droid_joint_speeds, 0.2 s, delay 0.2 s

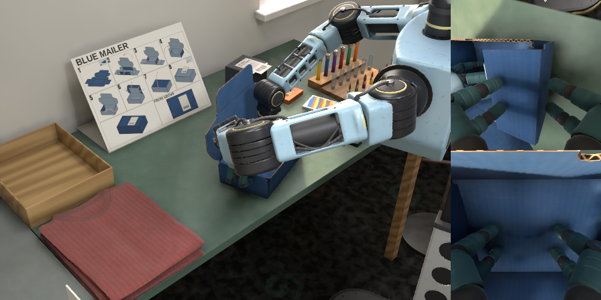R joints 79 13 -115 78 84 -61 -22, 454 -34 815, 0 0 -100, -2 100 0, 69, tips 19 -43 129, 19 42 129, -19 43 129, -19 -43 129. L joints 80 50 -112 102 103 -39 -50, 435 105 871, 1 -52 -85, 0 85 -52, 53, tips 19 34 117, 19 -36 118, -19 -34 117, -19 34 117. Torso joints 758. Base. Camera -128 1197 1807, 41 -70 -58, -86 -51 0

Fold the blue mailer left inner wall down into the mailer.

[0.00, 0.00, 0.00, 0.00, 0.00, 0.00, 0.00, 0.36, 0.000, 0.000, 0.000, 0.000, 0.000, 0.000, 0.000, 0.000, 0.000, 0.000, 0.000, 0.000, 0.12, -0.29, -0.23, -0.11, -0.43, -0.03, 0.51, 0.54, 0.000, 0.000, 0.000, 0.000, 0.006, -0.002, 0.000, 0.000, 0.000, 0.000, 0.000, 0.000, 0.000, 0.000, 0.000, 0.00]
